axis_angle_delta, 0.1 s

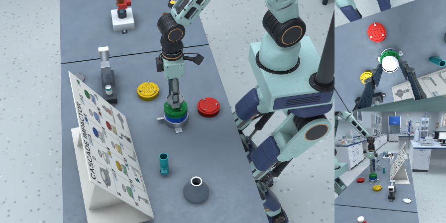R 405 77 922, 0 0 -100, 1 100 0, 56. Base. Camera 552 1170 2068, -7 -66 -74, -99 15 -3

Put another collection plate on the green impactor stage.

position: 0.0 0.0 -0.7; rotation: -0.10 -0.97 -0.20 0.4; gripper: 4.7
base: 0.0 0.0 0.0
